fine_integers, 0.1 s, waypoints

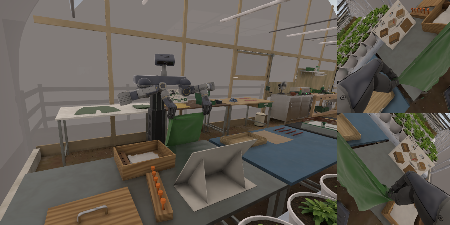R 395 -96 266, -6 -2 -100, 96 28 -6, 0, tips 18 40 124, 21 53 126, 3 51 125, -13 47 122, -28 49 109. L 395 224 266, -6 1 -100, -96 28 6, 0, tips 17 -40 124, 22 -50 126, 8 -49 126, -13 -47 122, -27 -49 110. Base. Camera 1492 -693 589, -86 45 -23, 45 89 3
39488,-9612,26607,-18628,-24857,747,0,1818,4033,12435,2141,5257,12631,255,5074,12533,-1301,4695,12176,-2756,4852,10937,39474,22361,26590,18652,-24786,-723,0,1739,-4034,12440,2162,-4984,12552,789,-4853,12609,-1276,-4676,12186,-2719,-4877,10950,0,0,0

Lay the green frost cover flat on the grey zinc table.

45364,-9557,22685,-19669,-24320,269,0,1964,7281,10735,1927,3185,11690,478,4243,12094,-1298,4682,12170,-2771,4927,10935,45422,22537,22629,19710,-24284,-310,0,1965,-7280,10760,1869,-2983,11618,481,-3754,12004,-1276,-4768,12150,-2711,-4874,10950,-20,42,2
